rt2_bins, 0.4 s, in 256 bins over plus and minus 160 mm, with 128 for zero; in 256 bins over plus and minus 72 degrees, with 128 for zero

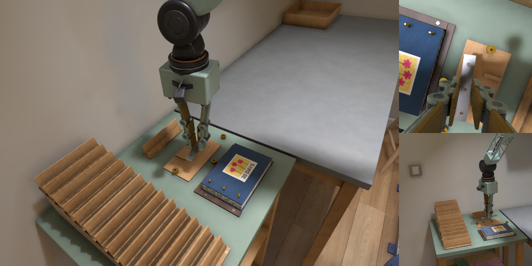R 923 90 87, 1 0 -100, 100 0 1, 19. Base. Camera 664 544 574, 36 -66 -66, -90 -42 -7

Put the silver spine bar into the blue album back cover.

0 91 156 135 128 128 184 255 128 128 128
